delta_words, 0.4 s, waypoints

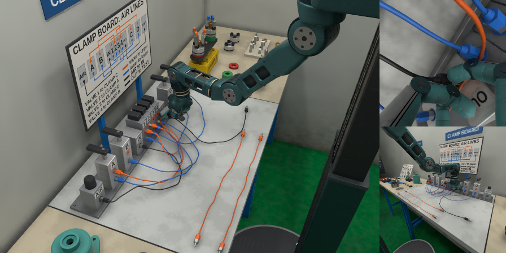R -88 934 1179, -45 88 16, -81 -48 35, 25, tips 0 29 106, 13 8 134, -15 9 136. Base. Camera 973, 0 64 77, 100 0 0

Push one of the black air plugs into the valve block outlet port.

R left 5 up 1 away 2 tipright 1 close 15t500500500i490494492m512493491 B501500500
